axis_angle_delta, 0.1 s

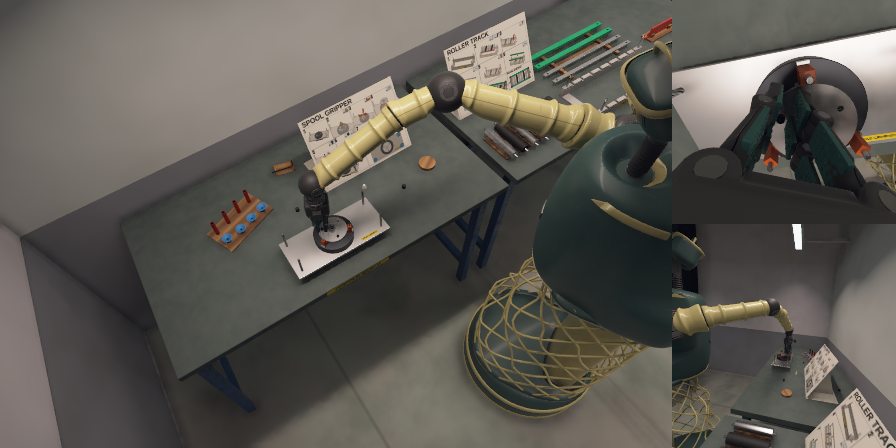R 859 224 959, 1 -1 -100, -85 -53 0, 15. Base. Camera 266 916 2289, 34 -44 -83, -88 -47 -11

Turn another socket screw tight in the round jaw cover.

position: 0.4 0.2 0.1; rotation: 0.00 0.03 1.00 15.2; gripper: 2.3
